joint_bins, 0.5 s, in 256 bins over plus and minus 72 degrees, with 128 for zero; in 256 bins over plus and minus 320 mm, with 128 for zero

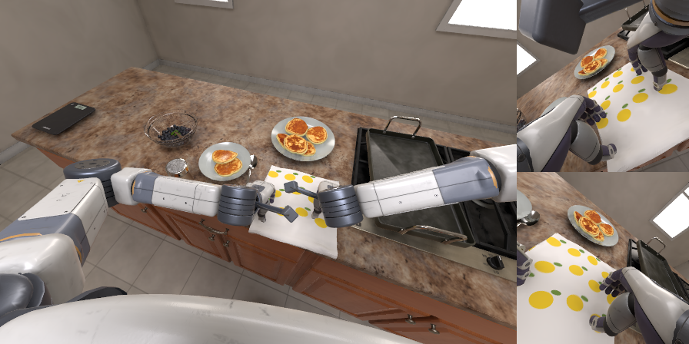R joints 93 35 -123 130 -143 82 -54, 438 -123 975, 1 4 -100, 96 -27 0, 50, tips 15 14 125, 21 79 125, 4 79 125, -12 80 121, -28 82 109. L joints 59 34 -88 132 23 -87 88, 405 28 979, 0 -10 -99, -99 16 -1, 51, tips 15 -14 124, 21 -80 126, 4 -80 125, -13 -80 122, -28 -82 109. Torso joints 803. Base. Head 9 52. Camera 125 12 1508, 62 9 -78, 15 -99 0

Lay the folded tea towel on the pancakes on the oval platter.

118 130 119 141 116 142 143 131 128 128 128 128 128 128 128 128 128 128 128 128 128 128 128 121 129 124 122 121 135 128 136 128 128 128 128 128 128 128 128 128 128 128 128 128 128 128 128 128 128 128 128 128
